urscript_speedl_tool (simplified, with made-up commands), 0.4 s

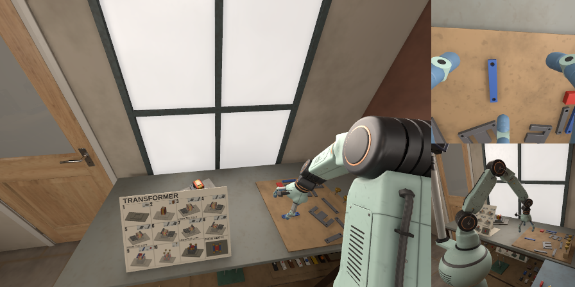R 349 631 434, -10 99 12, 32 -8 94, 107, tips 0 -62 147, 53 31 147, -54 31 146. Base. Camera 734, 0 53 84, 100 0 0

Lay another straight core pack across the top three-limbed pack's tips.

speedl(in_tool([-0.245, -0.021, -0.009, -0.11, 0.02, 0.56]), a=5)
rq_move(62)
set_thumb([0.000, 0.000, 0.000])
set_index([0.000, 0.000, 0.000])
set_middle([0.000, 0.000, 0.000])
set_base([0.000, 0.000, 0.000])
